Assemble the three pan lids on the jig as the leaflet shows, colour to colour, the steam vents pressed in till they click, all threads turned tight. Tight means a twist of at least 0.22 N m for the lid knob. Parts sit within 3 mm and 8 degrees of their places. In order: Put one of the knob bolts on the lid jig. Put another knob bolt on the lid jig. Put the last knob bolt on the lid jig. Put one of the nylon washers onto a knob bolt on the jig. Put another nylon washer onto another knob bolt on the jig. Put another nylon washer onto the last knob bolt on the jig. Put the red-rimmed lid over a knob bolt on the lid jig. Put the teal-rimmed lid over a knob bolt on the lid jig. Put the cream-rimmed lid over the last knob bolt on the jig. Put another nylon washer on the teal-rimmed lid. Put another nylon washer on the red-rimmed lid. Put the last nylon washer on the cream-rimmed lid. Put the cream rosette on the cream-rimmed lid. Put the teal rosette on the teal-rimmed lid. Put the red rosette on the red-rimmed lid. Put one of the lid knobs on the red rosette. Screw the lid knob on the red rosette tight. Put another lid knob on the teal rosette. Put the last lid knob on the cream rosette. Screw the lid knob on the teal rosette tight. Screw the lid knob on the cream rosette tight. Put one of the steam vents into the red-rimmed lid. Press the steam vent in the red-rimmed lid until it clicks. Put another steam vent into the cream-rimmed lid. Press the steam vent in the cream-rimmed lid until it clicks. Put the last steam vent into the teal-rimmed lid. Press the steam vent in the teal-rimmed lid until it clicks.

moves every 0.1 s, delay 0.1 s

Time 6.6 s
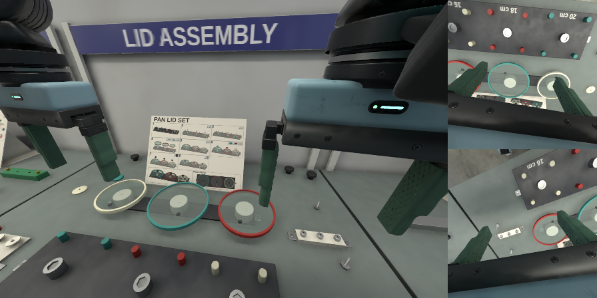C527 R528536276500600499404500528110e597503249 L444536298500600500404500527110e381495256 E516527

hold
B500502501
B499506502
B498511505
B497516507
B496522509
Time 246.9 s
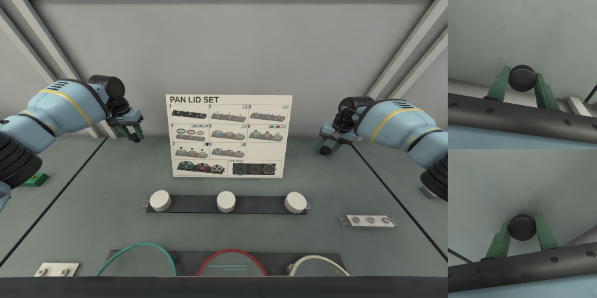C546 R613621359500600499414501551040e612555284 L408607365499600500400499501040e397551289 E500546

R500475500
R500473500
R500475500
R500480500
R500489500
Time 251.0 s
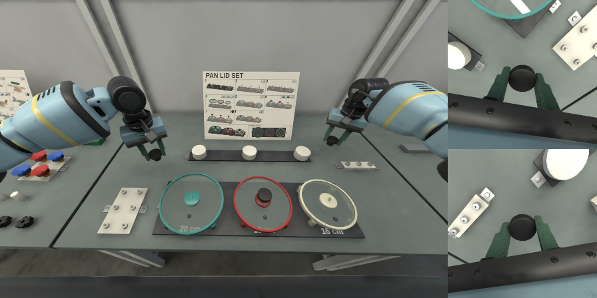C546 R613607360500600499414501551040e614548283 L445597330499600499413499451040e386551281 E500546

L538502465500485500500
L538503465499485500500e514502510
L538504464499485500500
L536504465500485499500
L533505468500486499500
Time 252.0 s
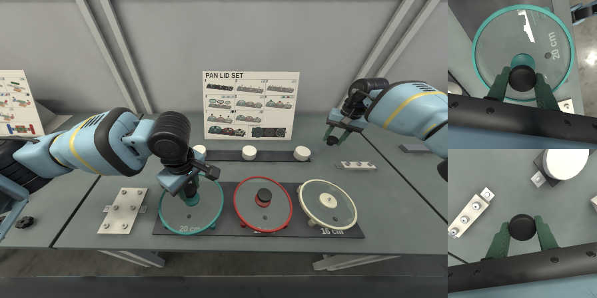C546 R613607360500600499414501551040e614548283 L476602301499600499442499419040e401556290 E500546

hold
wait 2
L499502501
L500505501
L500507500
L500506500
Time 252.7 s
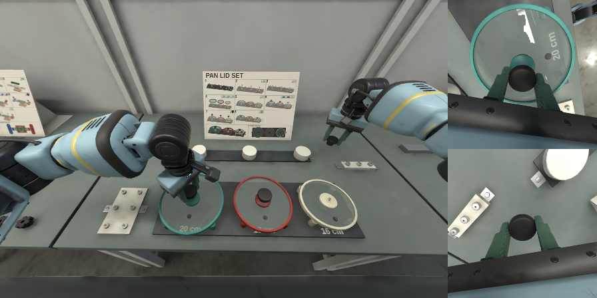C546 R613607360500600499414501551040e614548283 L476604301500600499442499419040e401557289 E500546

hold
L500501500
hold
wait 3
L501500500
hold
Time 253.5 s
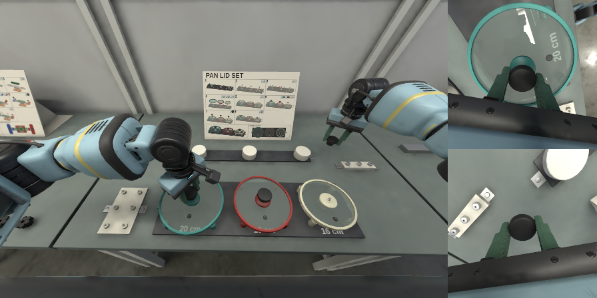C546 R613607360500600499414501551040e614548283 L476605301500600499441499419040e401558289 E500546

hold
hold
L501501500
L500502500501504500500
L500502500500523500500e499496501
L501501501500543500500
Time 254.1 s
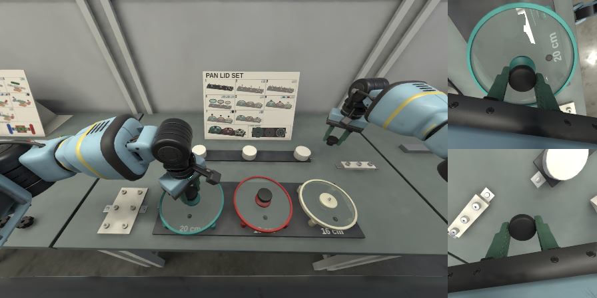C546 R613607360500600499414501551040e614548283 L476606301499600499440499420040e401559289 E500546

L501501500500553500500
L501501500500555499500
L500501500500555499500e497495499
L501501500500555499500
L501502500500555500500
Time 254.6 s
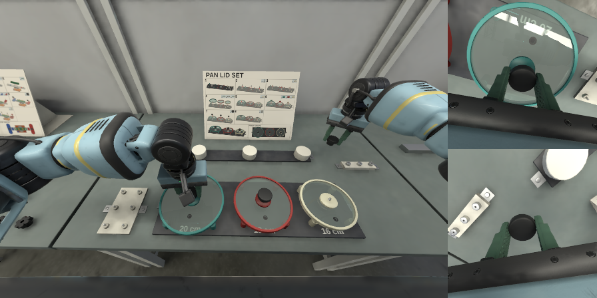C546 R613607359500600499414501551040e614548283 L476605301499600499400499501040e401556290 E500546

L501502500500555500500
L501501500500555499500e499495500
L501501500500555499500
L501502500500555499500
L501502500500555500500
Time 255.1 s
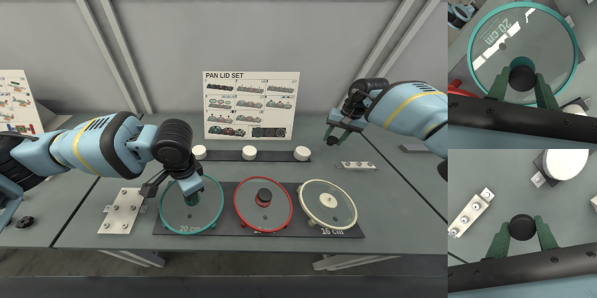C546 R613607360500600499414501551040e614548283 L476606301499600500449500586040e401554290 E500546

L501502500500555500500
L501502500499555500500e500495501
L500502500499555499500
L500502500500555499500
L501502500500555499500
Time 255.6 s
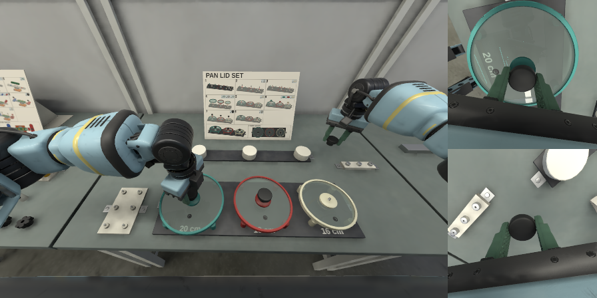C546 R613607360500600499414501551040e614548283 L476606301499600499548501588040e401552290 E500546

L501502500500554500500e501496501
L501502500500554500500
L501502500500555499500
L500502500500555499500
L500502500500555499500e499497500
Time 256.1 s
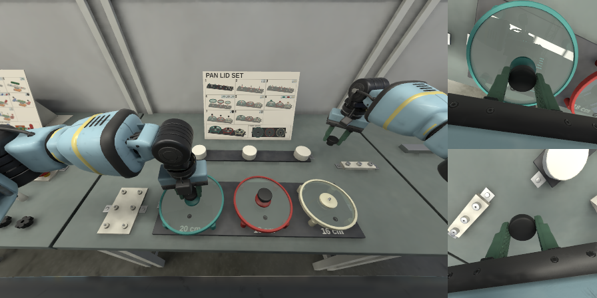C546 R613607360500600499414501551040e614548283 L476606301499600499600501504040e401550290 E500546

L501502500500555500500
L501502500500555500500
L501502500500555499500
L501502500499551499500e499498499
L501502500500532499500
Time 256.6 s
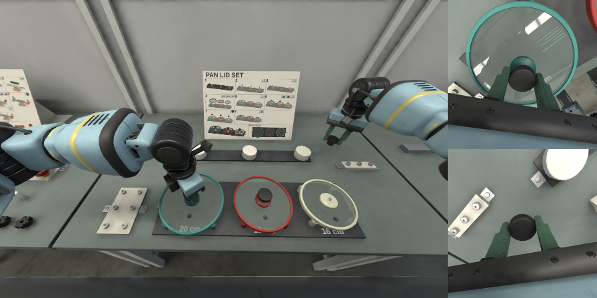C546 R613606359500600499414501551040e615548283 L476605301499600500554500416040e401549290 E500546

L501502500500512500500
hold
hold
R495495491500497500500
R490490480500493500500
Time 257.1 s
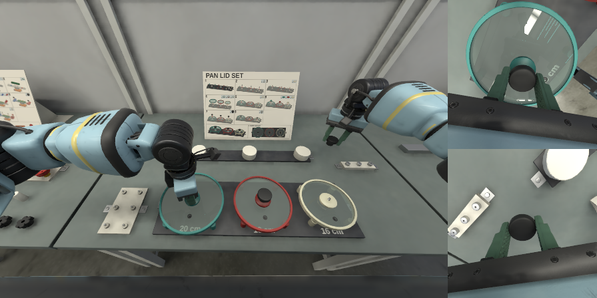C546 R613607360500600499414501551040e614548283 L476606301499600500528500404040e401549291 E500546

R486487469500490500500
R481486462500488501500
R479486458499487501500
R478488456499486500500
R477491455499485500500
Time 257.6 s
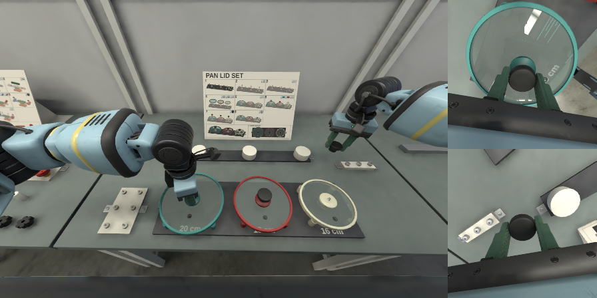C546 R604601343500600500406501534040e628546270 L476606301499600500528500404040e401549291 E500546

R477494455499485501500
R477497454499485501500
R477500454499485500500
R477503454499485500500
R478504455499485501500
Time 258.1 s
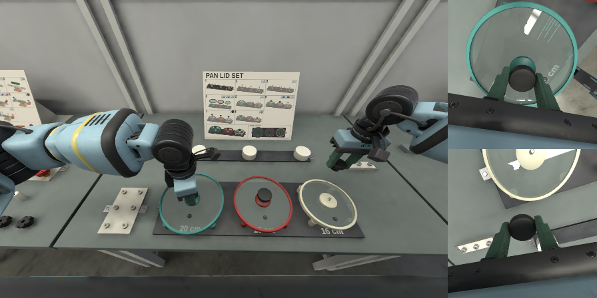C546 R592598318501600500400501507040e637546257 L476606301499600500528500404040e401549291 E500546

R480504459499486501500
R482505466499488500500e506498489
R488508478500492500500
R495511489
R499509496
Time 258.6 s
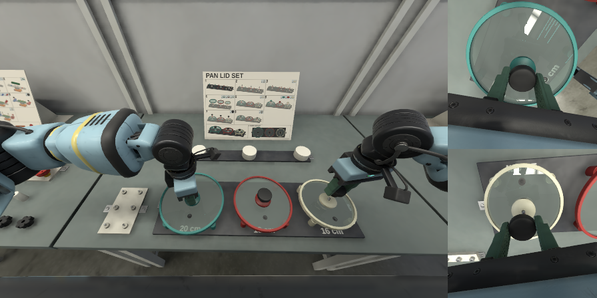C546 R582600299501600500401501484040e641546250 L477606301499600500528500404040e401549291 E500546

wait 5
R500500501
hold
hold
hold
R500503500
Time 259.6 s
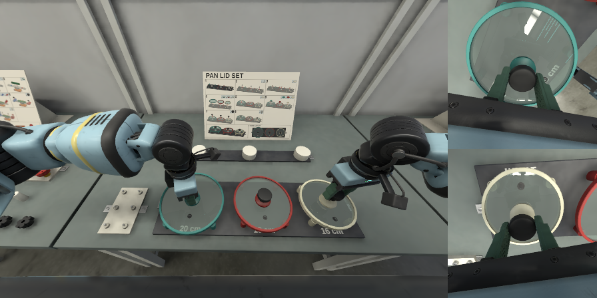C546 R582603298500600499401500483040e641547250 L477606301499600500528500404040e401549291 E500546

R501505500
R501506500
R500506500
R500504500
hold
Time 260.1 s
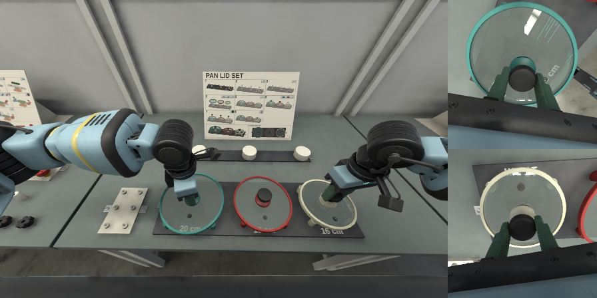C546 R582605298500600499401500483040e641547249 L477606301499600500528500404040e401549291 E500546

hold
R500502501
R500503501500504500500
R500502500500522500500
R500502500500542500500
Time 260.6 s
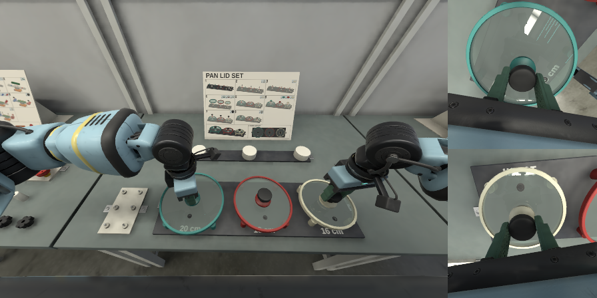C546 R582606298500600499401500490040e641548250 L477606301499600500528500404040e401549291 E500546

R501502500500552500500
R501502500500554500500e500500500
R501502500500554500500
R501502500500554500500
R501502500500554500500e500500500
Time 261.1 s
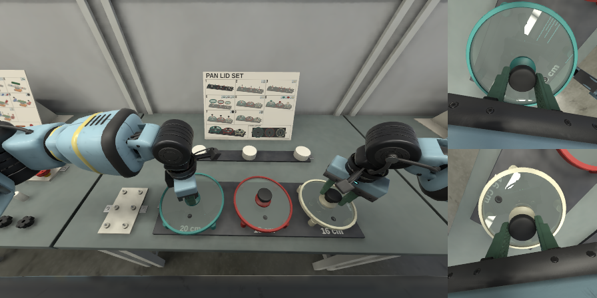C546 R582606298500600499434501576040e641548250 L477606301499600500528500404040e401549291 E500546

R501502500500554500500
R501502500500554500500
R501502500500555500500
R501502500500555500500e500499500
R501502500500554500500
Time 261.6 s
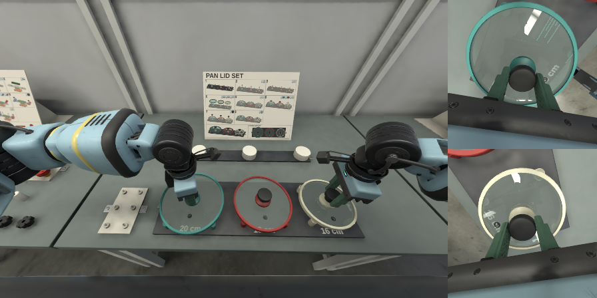C546 R582606298500600499529501596040e641549250 L477606301499600500528500404040e401549291 E500546

R501502500500554500500
R501502500500554500500
R501502500500554500500e500500500
R501502500500555500500
R501502500500555500500
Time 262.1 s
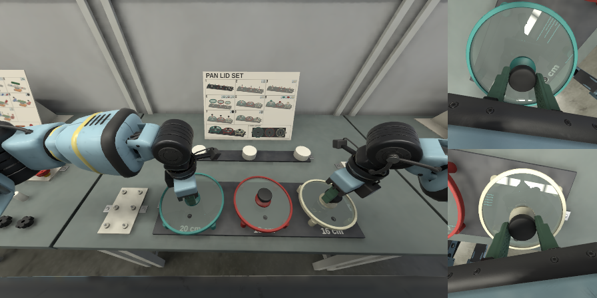C546 R582606298500600499596500527040e641548249 L477606301499600500528500404040e401548291 E500546

R501502500500554499500
R501502500500554499500e499498502
R501502500500554500500
R501502500500554500500
R501502500500554500500
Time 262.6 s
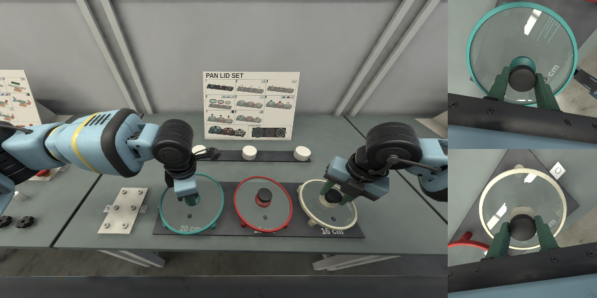C546 R582606298500600500574500432040e641548249 L477606301499600500528500404040e401549291 E500546

R501502500500554500500
R501502500500554500500e500498501
R501502500500554500500
R501502500500550500500
R501502500500532500500
